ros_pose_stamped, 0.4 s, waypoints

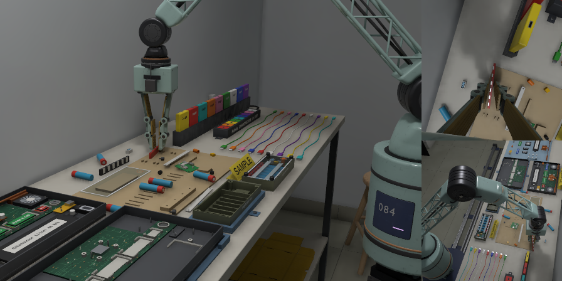R 589 -565 861, -1 0 -100, -63 78 0, 16. Base. Camera 1403 696 1299, -61 -74 -28, -78 63 2
pose: {position: {x: 0.5887, y: -0.5654, z: 0.8611}, orientation: {x: 0.334, y: -0.943, z: -0.001, w: 0.002}}
gripper: {position: 0.0163}
base: {forward: 0.0000, left: 0.0000, turn_left: 0.000}

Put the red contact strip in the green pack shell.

pose: {position: {x: 0.5892, y: -0.5653, z: 0.8609}, orientation: {x: 0.334, y: -0.943, z: -0.001, w: 0.002}}
gripper: {position: 0.0003}
base: {forward: 0.0002, left: 0.0001, turn_left: 0.000}
